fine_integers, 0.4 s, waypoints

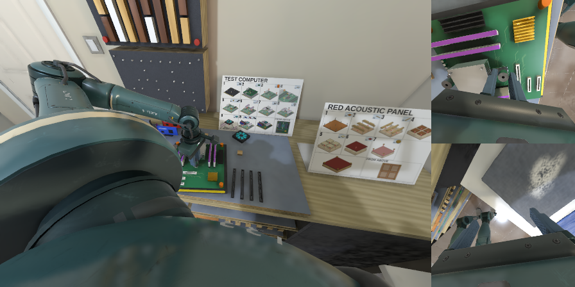R 362 -380 216, 0 0 -100, 0 -100 0, 110. L 288 390 79, 0 0 -100, -93 -36 0, 25. Base. Head 46 44. Camera 86 59 547, 50 51 -70, 72 -69 0
36184,-38048,21595,-31410,-1,-3,11000,28782,39039,7921,-25846,17826,44,2521,0,0,0,8048,7753

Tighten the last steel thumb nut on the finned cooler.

36182,-38049,21594,-31409,-1,-3,11000,28776,39040,7908,-25853,17817,43,21,0,7,2,8023,7749
